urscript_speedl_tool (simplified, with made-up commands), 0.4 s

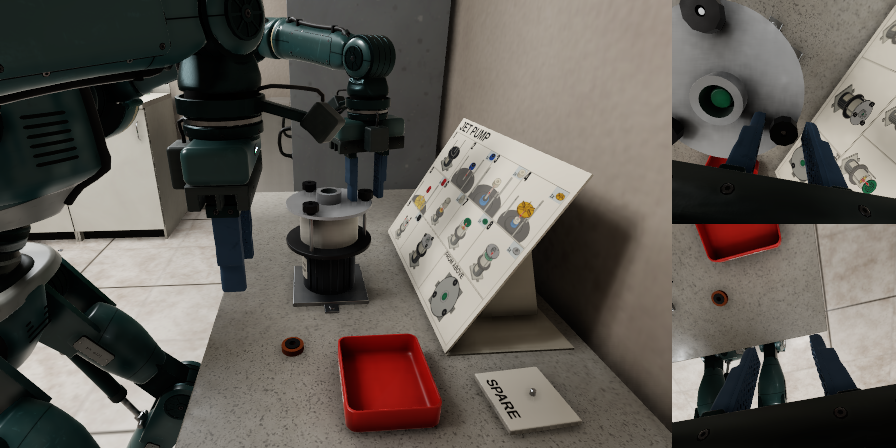R -92 187 343, 0 100 1, 8 1 -100, 50. L 50 223 654, 1 100 0, 93 -1 36, 37. Base. Camera 404, 0 40 92, 100 0 0

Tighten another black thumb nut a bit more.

right: speedl(in_tool([0.000, 0.000, 0.000, 0.00, 0.00, 0.00]), a=5)
right: rq_move(139)
left: speedl(in_tool([0.001, 0.000, 0.000, 0.00, 0.00, 0.00]), a=5)
left: rq_move(255)
set_base([0.000, 0.000, 0.000])
